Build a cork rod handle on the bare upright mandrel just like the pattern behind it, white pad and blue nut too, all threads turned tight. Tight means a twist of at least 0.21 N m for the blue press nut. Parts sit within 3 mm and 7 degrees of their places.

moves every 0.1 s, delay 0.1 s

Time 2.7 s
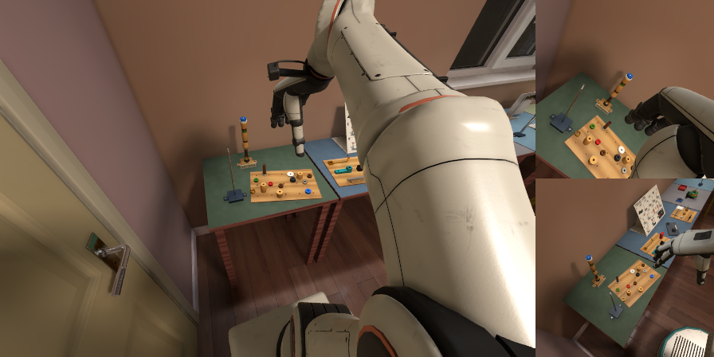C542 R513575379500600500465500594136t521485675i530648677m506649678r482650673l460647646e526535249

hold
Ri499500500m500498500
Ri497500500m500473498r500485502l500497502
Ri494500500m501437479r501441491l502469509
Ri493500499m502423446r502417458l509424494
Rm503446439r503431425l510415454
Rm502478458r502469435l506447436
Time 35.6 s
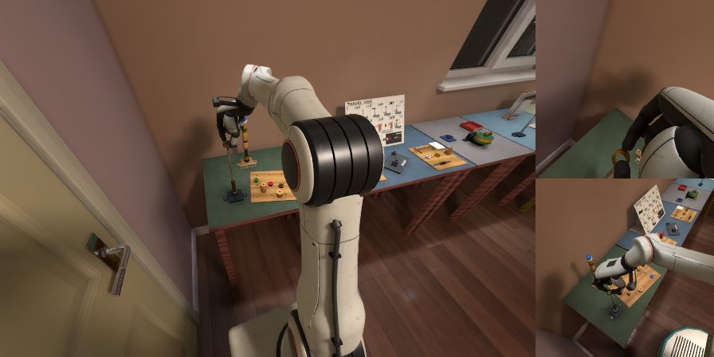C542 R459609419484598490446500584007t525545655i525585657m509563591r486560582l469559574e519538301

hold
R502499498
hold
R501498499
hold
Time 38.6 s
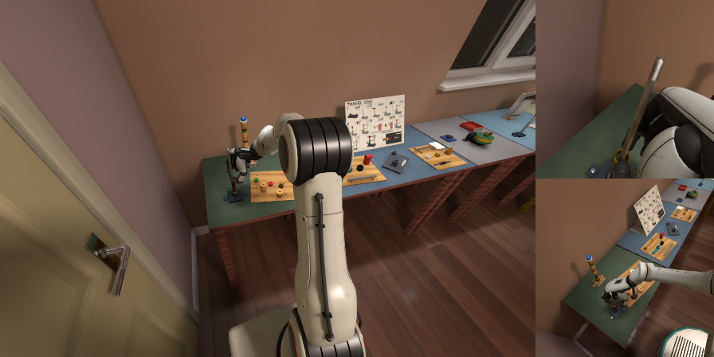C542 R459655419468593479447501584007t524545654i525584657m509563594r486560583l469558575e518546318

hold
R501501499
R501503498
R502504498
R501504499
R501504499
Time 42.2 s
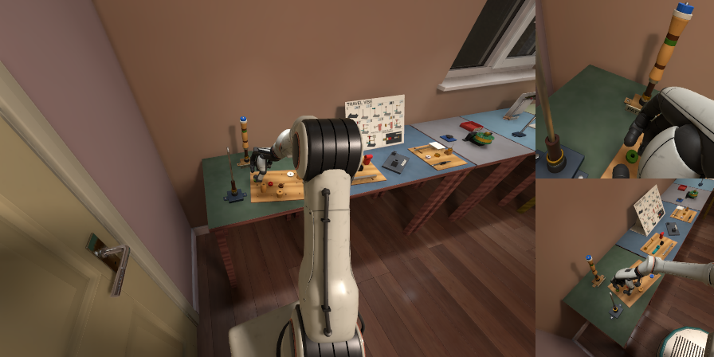C542 R484661432467594487471503596015t524540655i525593656m508562604r486559591l469556581e524548321

R532499504500517497500r500499502l500500502
R531501502500517496500
R531502501501517496500r500499501l500499502
R530503501501517496500l501499501
R529504501500516496500
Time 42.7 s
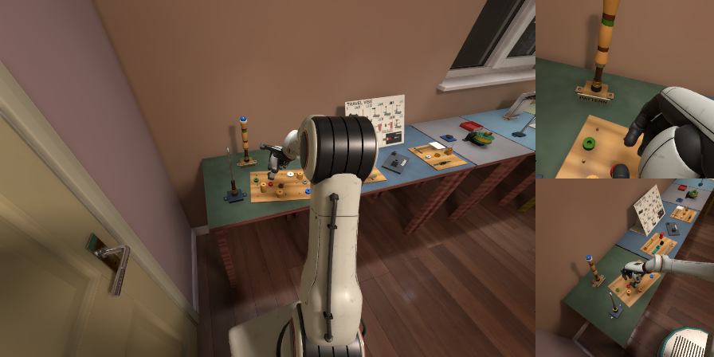C542 R502661436470595498504504600015t524540655i525593656m509561605r486557594l469556584e526545316

R527504501499515496500
R527503501500514497500
R527502500500514497500
R527503500500514497500
R529503501500514496500
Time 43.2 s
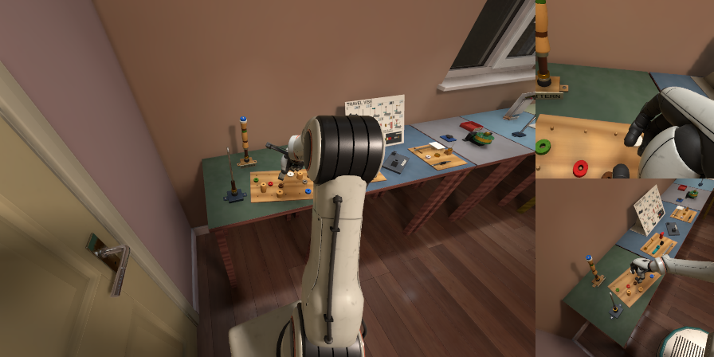C542 R518663437474597505532504595015t524540655i525593656m509561605r486557594l470555585e527544314

R532503502500515496500
R537505503500516496500
R540509503500516496500
R535517503500514497500
R527523502500510498500
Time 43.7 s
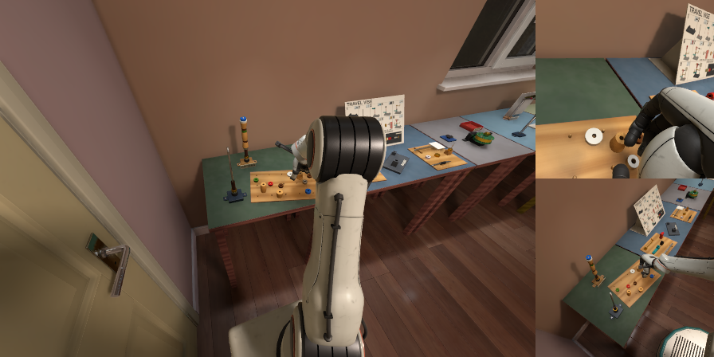C542 R537666439482598511558501582015t524540655i525593656m509561605r486557594l470555585e529545317

R516523501499505498500
R507517500500502498500
R502508499
R500503498
hold
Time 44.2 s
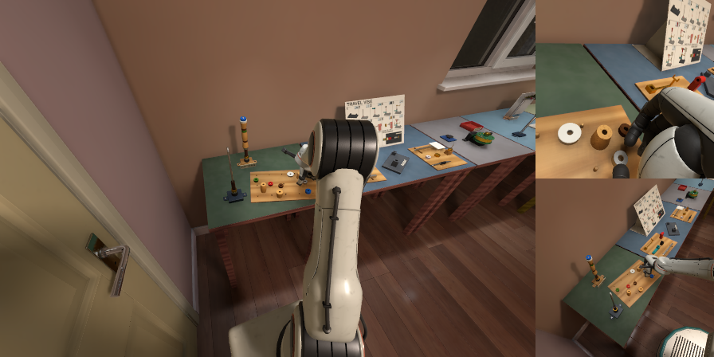C542 R545676440485598512565500576015t524540655i525593656m509561605r486557594l470555585e531549323

hold
R501501501
R503504503
R503508503
R503509502
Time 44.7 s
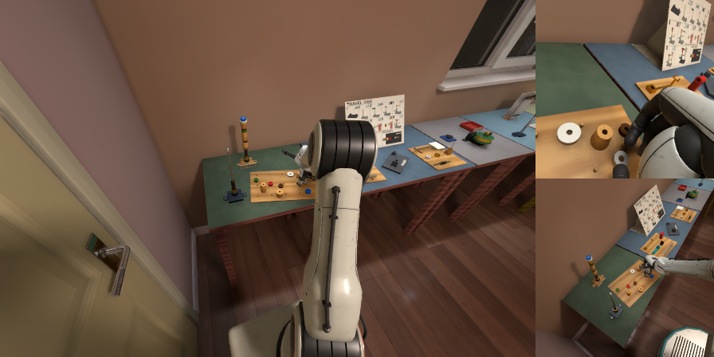C542 R546677441486598512565500576015t524540655i525593656m509561605r486557594l470555585e531550324

R502508501499500500500
R501505500
R500502500
hold
hold
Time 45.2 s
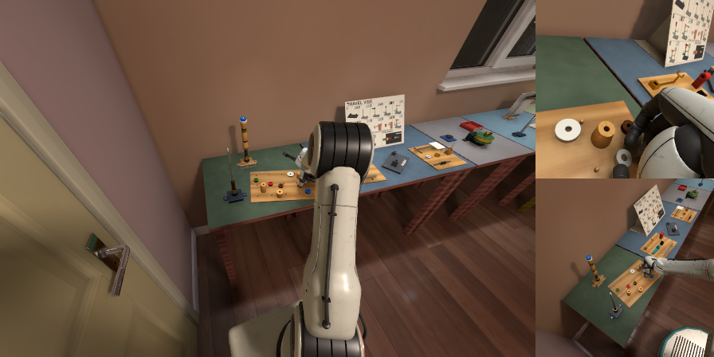C542 R546681442485598511565501576015t524540655i525593656m509561605r486557594l470555585e532553327

hold
Rt500505500i500495500
hold
Ri500495500
Rt500502500i501495500
Rt500502500i501495500
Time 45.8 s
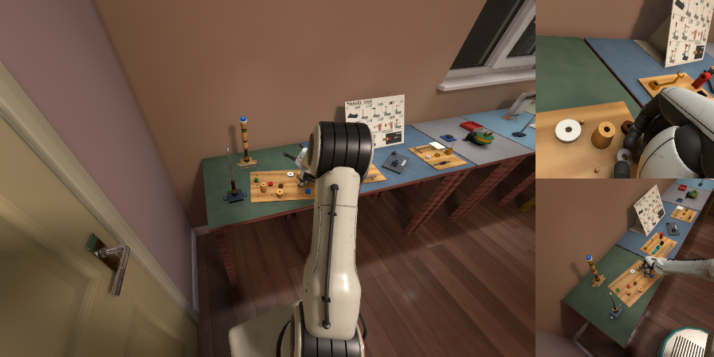C542 R546681442486598511565501576008t524545655i525588657m509561605r486557594l470555585e531553327

Rt500502500i501495500
Rt500500499i500499499
Rt500502498i500497498m500500498r500500497l500501498
R500497499m500500496r500500496l501500496
R499491498t500504499i500496499m500500495r500500496l501500496
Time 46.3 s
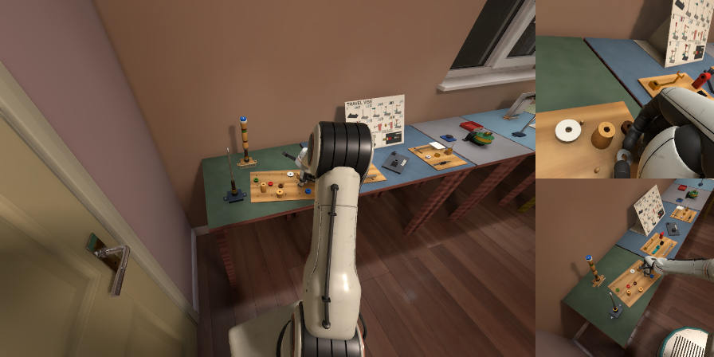C542 R546681442486598511565501576007t525545654i525585657m509561604r486557592l470556583e531553327

R496483498m500500495r500500496l501501496
R491475497500498500500t500503499i500497499m500500495r500500496l500501496
R482468495500495500500m500500496r500501496
R473465492500491500500m500501497l500501498
R467465491500487500500i501496498m500501498r499502498
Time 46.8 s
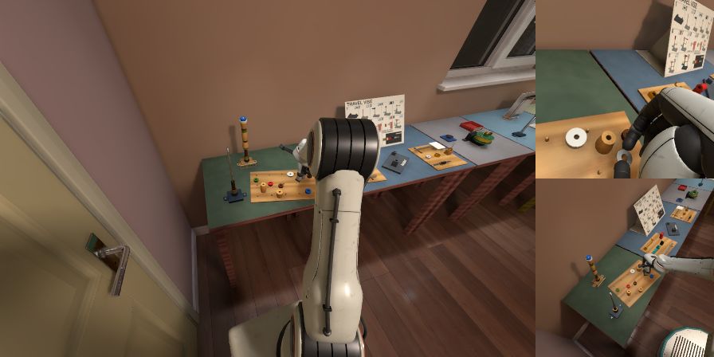C542 R541669440485598511561500579007t524545655i525585657m509562596r486557586l470557577e530548321

R464465490500484500500t501504499m500501497r499501498l500501498
R464467490499483501500t501505498i501495498m500501497r499501497l500501498
R465469491499482501500m500501496r500501497l500501497
R468471492500482501500t500506497i501494497r500501497
R469472492500482501500m500501498r500502497l500501498
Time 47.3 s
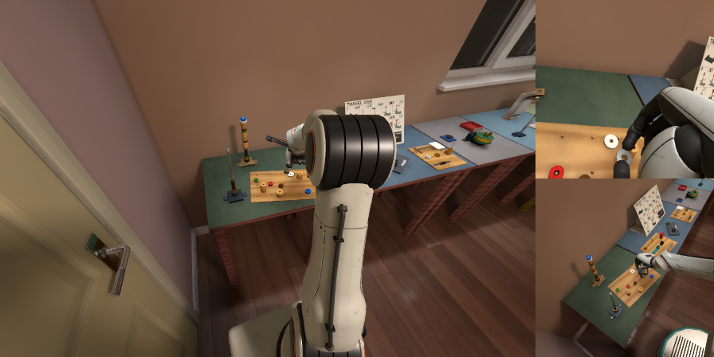C542 R522652436483598506535500594008t525545655i525585657m509564591r486559582l469559574e527541308

R469472492499482501500m500500498
R471473493499482501500
R471473493499482502500
R471473492499482502500
R471473492500483501500
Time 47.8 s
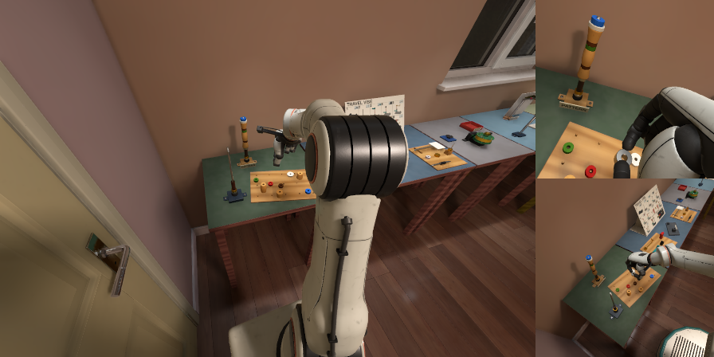C542 R506637431482598500503501600008t525545655i525585657m509564589r486561580l469560573e526538302

R470472492500483501500
R470472492499482501500
R468471492499482501500
R466470492499483502500
R465469491499483502500
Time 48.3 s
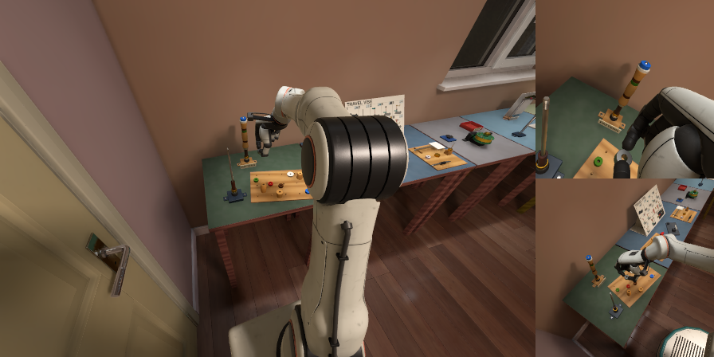C542 R489622427483598494470501596008t525545655i525585657m509564589r486561580l469560573e524537300

R461469490500484501500
R458473489500485501500
R457481488499489501500
R460490489499494501500
R469496491
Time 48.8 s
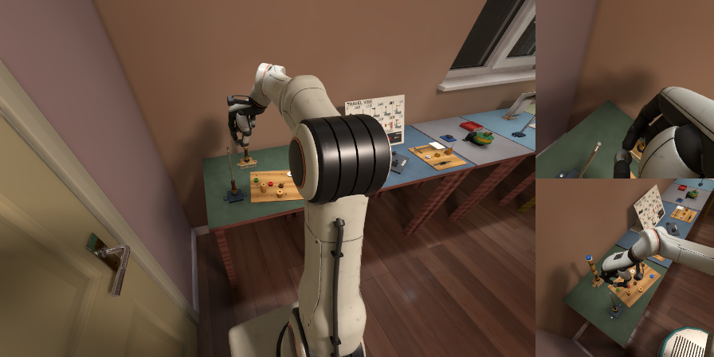C542 R467609421485598489447501585008t525545655i525585657m509564589r486561580l469560573e521538301

R478500494t500505498i501495497
R488501496t500503499i501497498m500500501
R496501498i500497499m500500503r500500501l501499502
R500499499m500499504r500499503
R501499499m500499504l501498503
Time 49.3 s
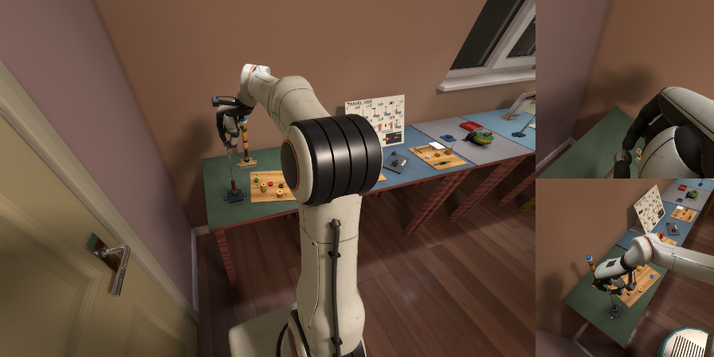C542 R459609419485598489447501585008t525545655i525585657m509563591r486560581l469559573e519538301

Rr500499502
R501500499
R502502498
R503504497
R502504498
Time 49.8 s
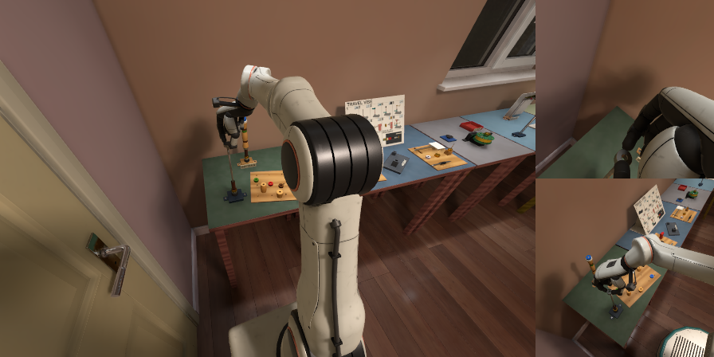C542 R459610418484598489447501584007t525545655i525585657m509562594r486559583l469557576e519538301

R501503499
R501505499
R501504499
hold
hold
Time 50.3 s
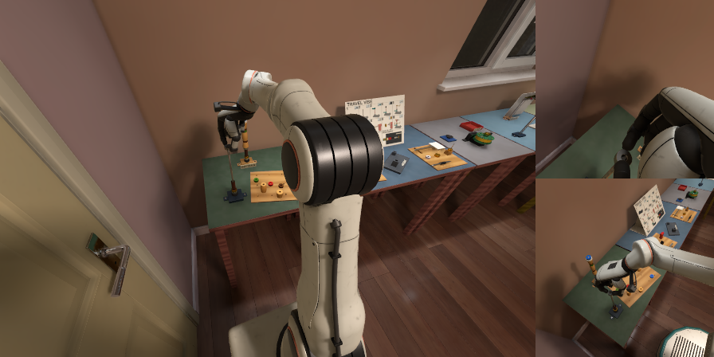C542 R459613418484598489447501585007t525545655i525585657m509562594r486559583l469557576e519538301

R501505499498500504500
R502512500496500508500
R503519500493500510500i501496498m500500501r500500501l501500501
R503522500493500511500r500501500l501500500
R502530499496500508500t500504499i501495498m500501499r500501498l500501499
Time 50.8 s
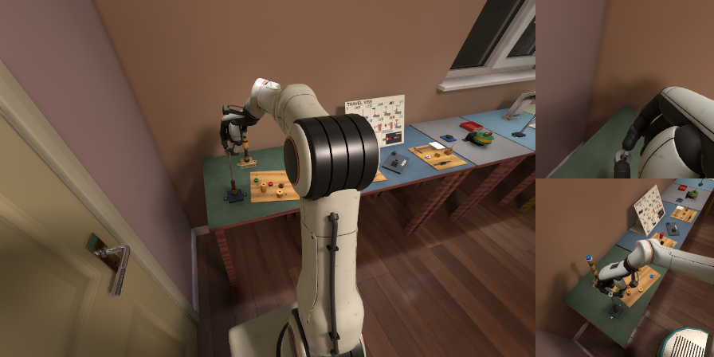C542 R459619418473595482446501584007t524545655i525585657m509562594r486559584l470557576e520539304

R501537499t500505498i501495497m500501497r499501497l500501498
R500540498i501494497m500501496r499501497l500501498
R500542498500500500500t501506498r500501497l500501498
R500542498m500500498r500501498
R500541498
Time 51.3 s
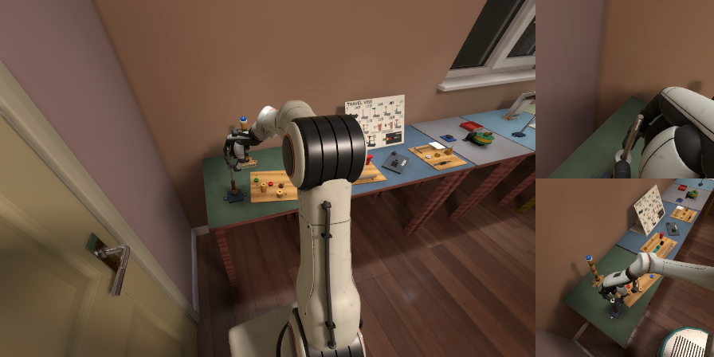C542 R459640418469593479446501584008t524546655i525585657m509564590r486561580l469559573e519542311

R500535498l501500499
R500528498
R500519498
R500511498
R500505498
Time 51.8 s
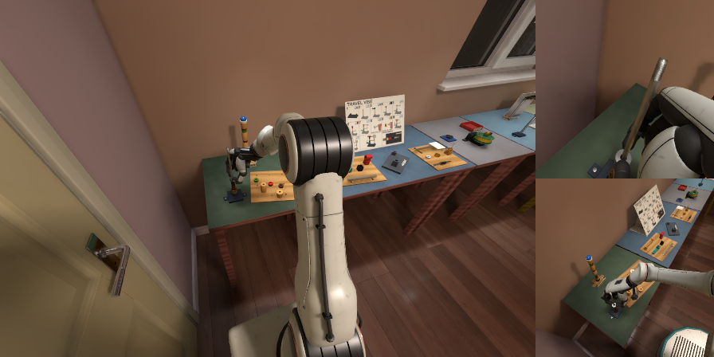C542 R459655418469593479446501584007t524546655i525585657m509563590r486561580l469559572e518546317

hold
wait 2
R500499499t501503499i501496499
R500500499t501500500i500499500
Rt500499500i500501500
R502499500t500498500i500502500
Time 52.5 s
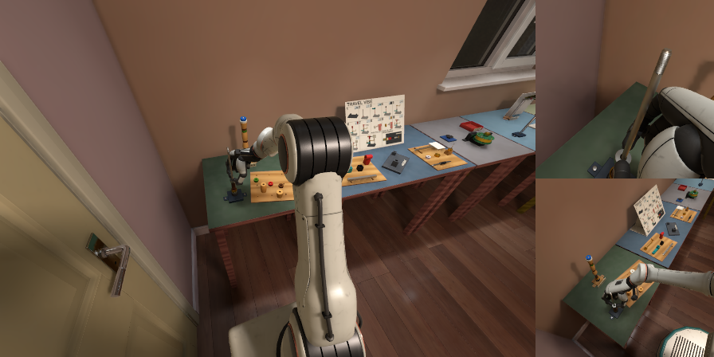C542 R459656418469593479446501584007t524546655i525586657m509563590r486561580l469559572e518547318

R507498503t500497500i500503500
R513497506t500493500i499507500m500499506r500499502l501498504
R521498511i499507499m500499508r500497509l500498505
R530499514m500500509r500499507l501498508
R539502516500501500500m500500508r500499504l501498506
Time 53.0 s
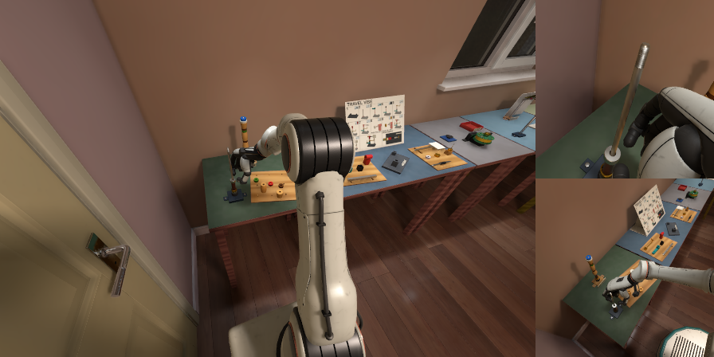C542 R465656421469593479446501584016t524540655i525592657m509562595r486559583l469557575e520547320

R544504517m500499507r500500503l500500504
R547507517500502500500t500501500m500499505l500500502
R547509516r500500503l500500503
R547509515500502500500r500500503
R546509514500502500500r500500503l501500502
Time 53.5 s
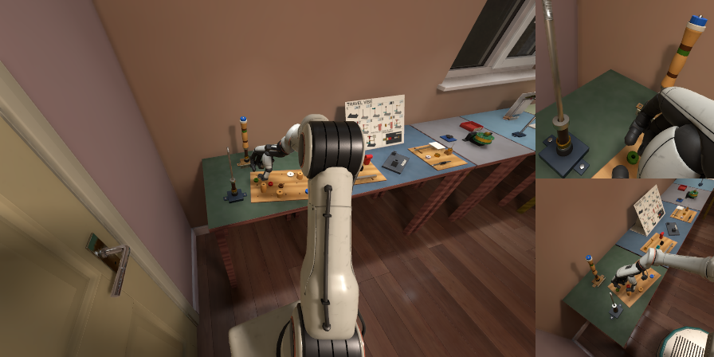C542 R488659431468593480448501586018t524539655i524595656m509561605r486558590l469556582e528552327

R548510514500502500500r500499502l501500501
R547510514500502500500r500499502
R546510515501502499500
R546509515501502499500
R547509515500502500500
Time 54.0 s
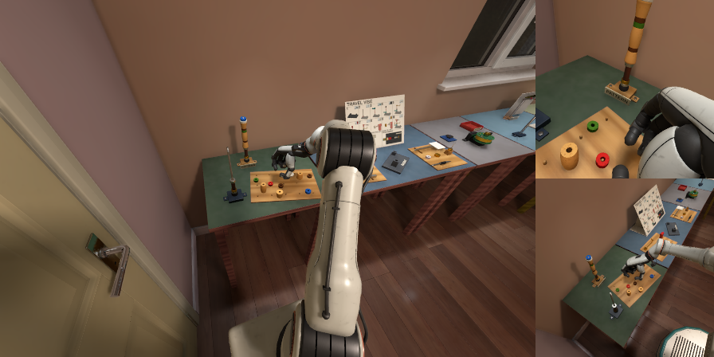C542 R513665440467592481451500587018t525539655i524595656m509561605r486557594l470556585e539561334

R545509514500502500500
R540509512
R534507510501501499500
R525505507
R516502505
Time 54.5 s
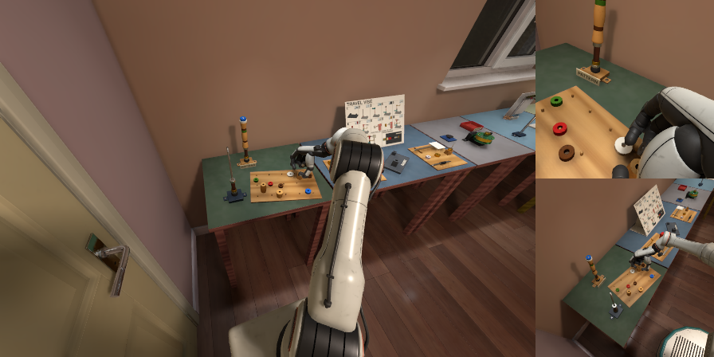C542 R536670448466592482453500588018t525539655i524595656m509561605r486557594l470556585e549572341

R507501502
hold
hold
hold
hold
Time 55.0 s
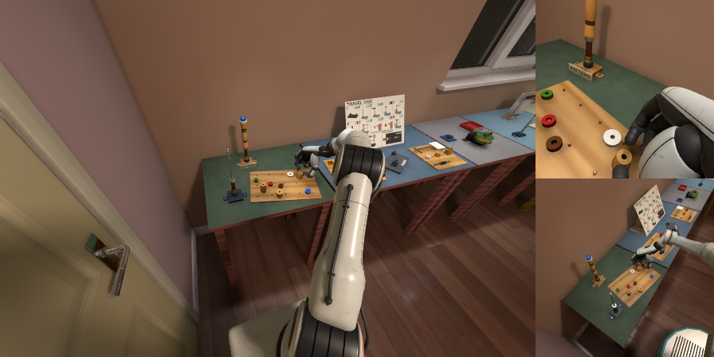C542 R541671449467593482454500589018t525539655i524595656m509561605r486557594l470556585e551575342

hold
R499498499
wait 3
R498503502
R496507505
R496513505500501500500
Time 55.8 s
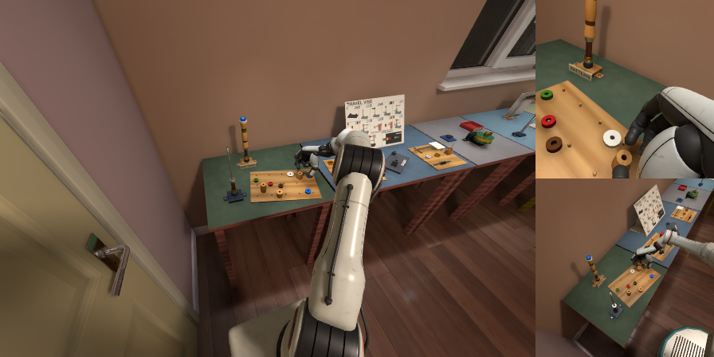C542 R540671450467593483454500589018t525539655i524595656m509561605r486557594l470556585e551575342

R497516503
R498514501
R499510500
hold
R500500499
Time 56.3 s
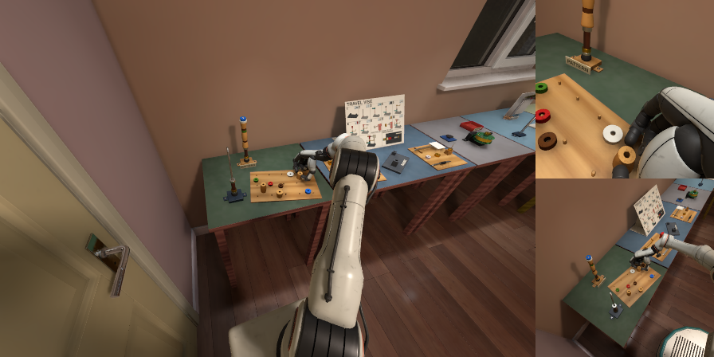C542 R539679452467593482454500589018t525539655i524595656m509561605r486557594l470556585e551580345

hold
hold
Rt500502500i500498500
Rt500505500i500495500
hold
Ri501495500
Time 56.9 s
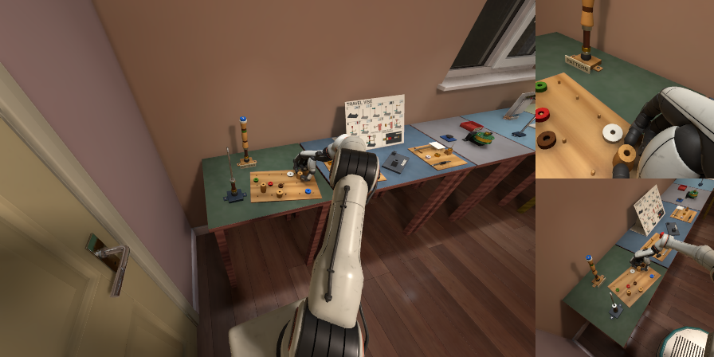C542 R539679452467593483454500589013t525542655i524592656m509561605r486557594l470556585e551580345

Ri501495500
Rt500498499i500499499
Rt500501498i500498498m500500498r500500497l500500498
Rt500504498i500496498m500500495r500500496l501500496
R499498499500500501500r500500496
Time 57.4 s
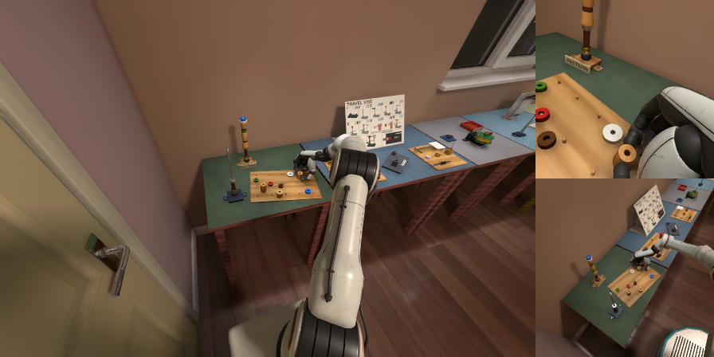C542 R539679452467593483454500589011t524542654i525589656m509562604r486557592l470556583e551580345

R499493499t501506499i501495499m500500495r500500496l501501496
R498486498m500500496r500500496l501501496
R493476496i501494498m500500496r500501496
R485469494t501506498m500500496r500501496l500501497
R476465490500499499500m500500496r500501496l500501497
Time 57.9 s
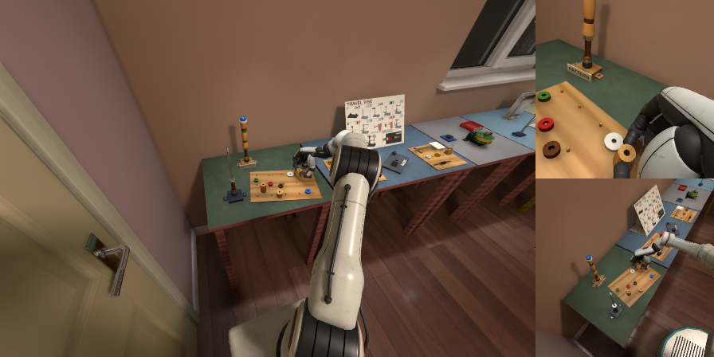C542 R537672451466592483455500589010t525543655i525588656m509562596r486557586l470557577e550577343

R468462486m500500496r499501496l500501497
R464462484500498500500m500501496r499501497l500501497
R462462484
R463463485499498500500m500502498r500502498l500501498
R463463485499498500500
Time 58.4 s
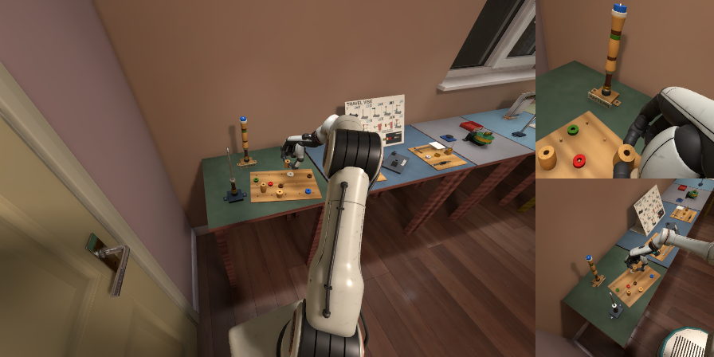C542 R519652443467593483453499588011t525543655i525588656m509563590r486559581l469559573e541560333

R463463484499498501500
R463463484499498501500
R463463484500498500500
R464464485500497500500
R464463485r499501499
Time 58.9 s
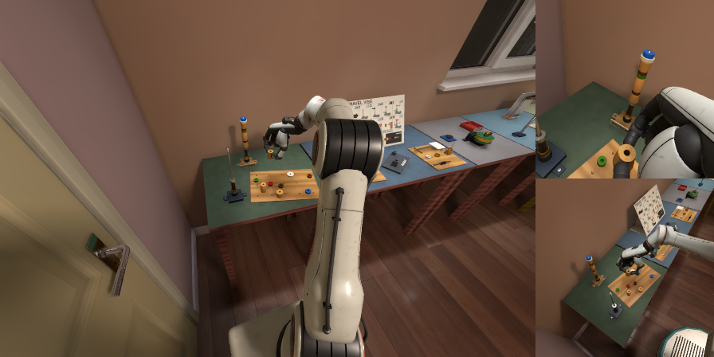C542 R499632435468593482450500587011t525543655i525588656m509564589r486560580l469559572e532549322

R463463485499498501500
R463463484499498501500
R463464484
R460467483500498500500
R458473482
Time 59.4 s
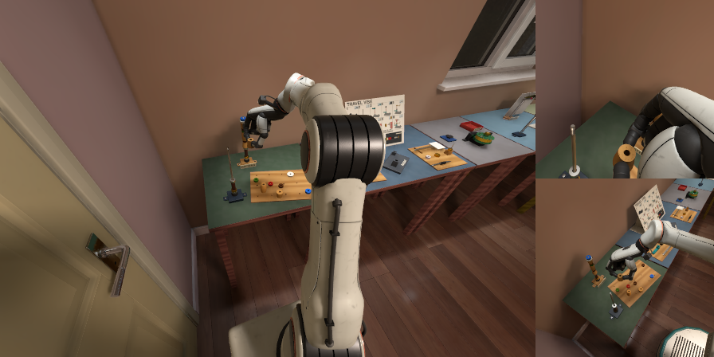C542 R479613427468593480447500585011t525543655i525588656m509564589r485561579l469559572e526543312

R459483482
R464492484
R474498489
R482500492
R492500495
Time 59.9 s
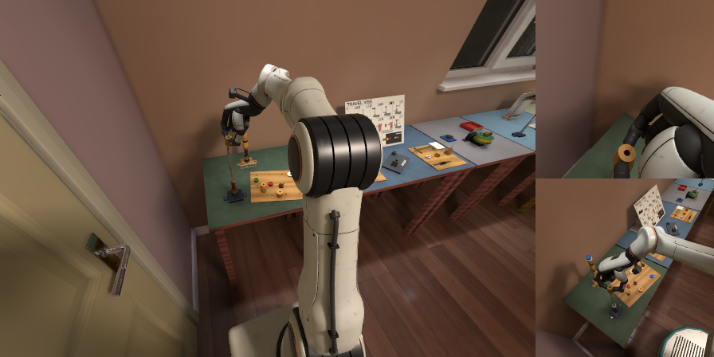C542 R460607419469593480446501584011t525543655i525588656m509564589r485561579l469559572e521540305

hold
R501499499500500501500
hold
hold
R501501500
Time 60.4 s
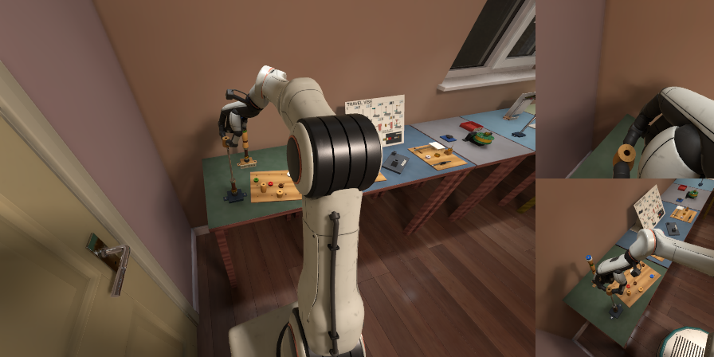C542 R458607418468592479446500584011t525543655i525588656m509564589r485561579l469559572e521539305

R502503499
R502505499
R501504499
R500504499
R500504499
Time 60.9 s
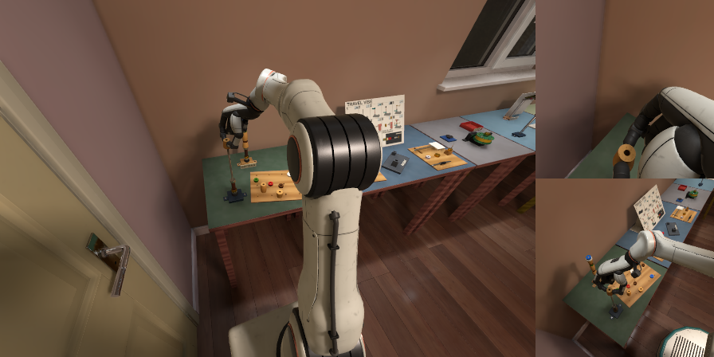C542 R459610418468592479446500584011t525543655i525588656m509564589r485561579l469559572e521539305

R501504499
R501504499
hold
hold
hold
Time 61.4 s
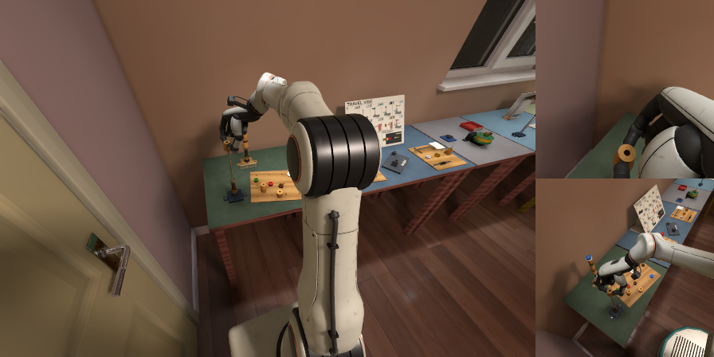C542 R459612418468592479446500584011t525543655i525588656m509564589r485561579l469559572e520540305

hold
hold
R502499499
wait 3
R500505499
R500511499
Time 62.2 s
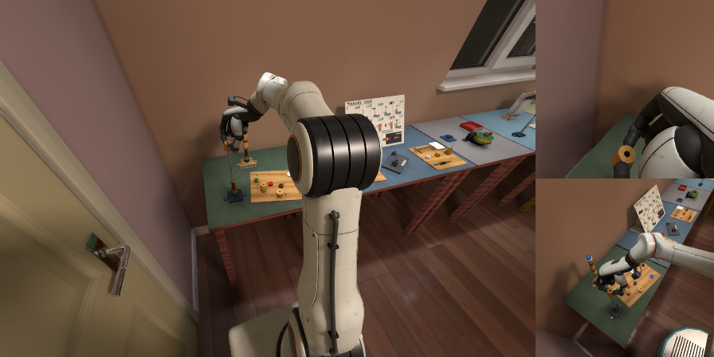C542 R459612418468592479446500584011t525544654i525588656m509564589r485561579l469559572e521539305

R500519499
R500525499
R501532499
R501536499
R500538499
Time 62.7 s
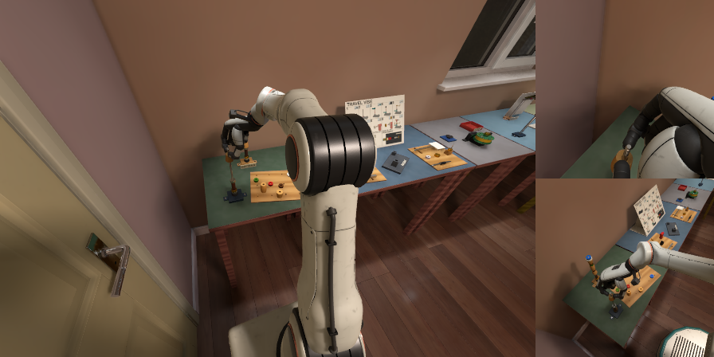C542 R459624418468592479446501584009t525545654i525586656m509564589r485561579l469559572e520541308

R500537499
R500536498
R501534499t501505498i501495498
R500528499
R500521499t500504499i501496499
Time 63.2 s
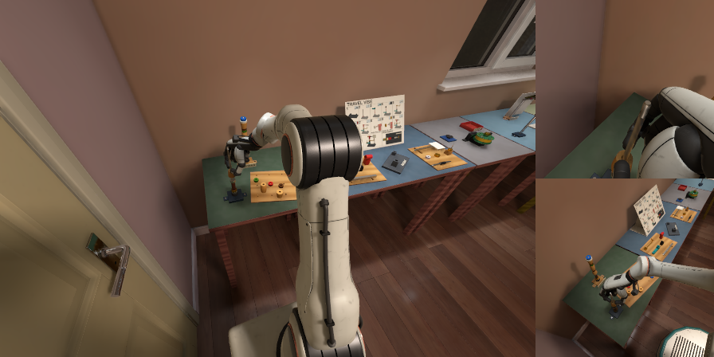C542 R459644418468592479446501584007t525546654i526585655m509564589r485561579l469559572e519544314

R500514499t499503500i500497500m500500499
R501512498
R501512498
Rt498501502i500500502
hold
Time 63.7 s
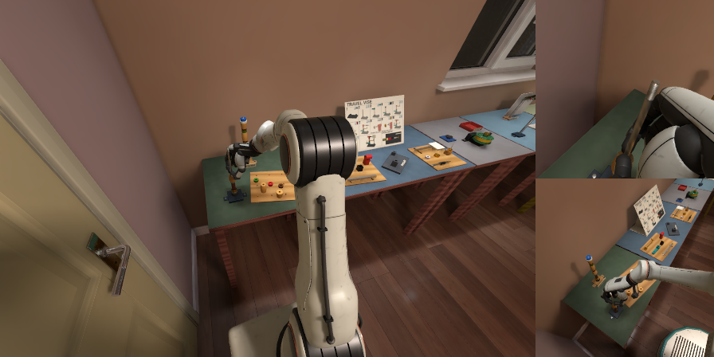C542 R458649419468593480447499585000t527552651i527578653m509564589r485561579l469559572e518545316

hold
R500513498i500500501
Rt499500500
R501513498t500499500i500501500
R502513499t500498500i500502500
R507512502t499498501i499503501
R514511505t499497502i499504502
R524511509t497492504i498510504m500499503r500499502l500499502
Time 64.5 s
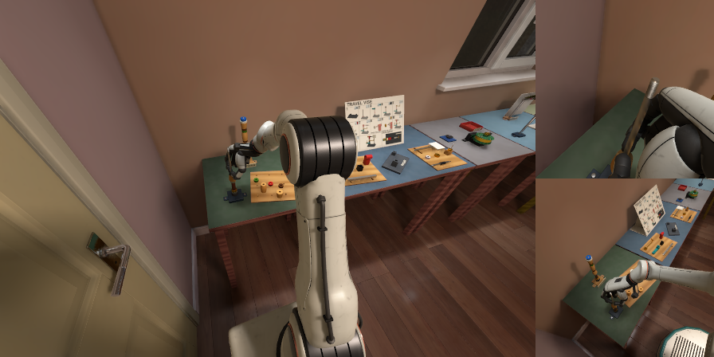C542 R459650419468593480446499584000t530551649i528578650m509564589r485561579l469559572e519545317

R533512512t494488504i497516505m500499508r501496504
R539513513499502501500t495488504i497515505m500497511r500498509l501497507
R544512513500503500500t497495502i498507502m500498510r500499506l501498504
R546517510500503500500i500501501m500500508r500500504l501498507
R545519508500503500500t500501501m500501505r500500503l501499506
